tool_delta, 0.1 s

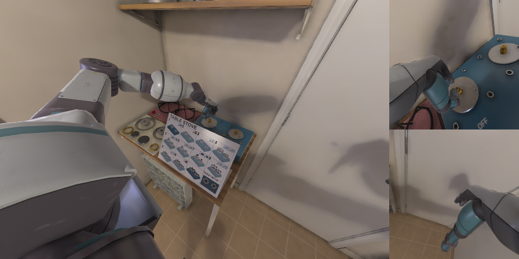R 651 440 161, 0 100 0, 71 0 71, 119, tips 21 -14 152, 30 130 154, 6 130 155. L 109 561 758, 0 100 0, -77 0 -64, 8, tips 24 -38 133, 26 -79 136, 9 -54 93. Base. Head 45 42. Camera 688, 0 67 74, 100 0 0

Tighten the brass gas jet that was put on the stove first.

R500501501 L500500517500499500501t500500500i500500499m500500500 B500500500
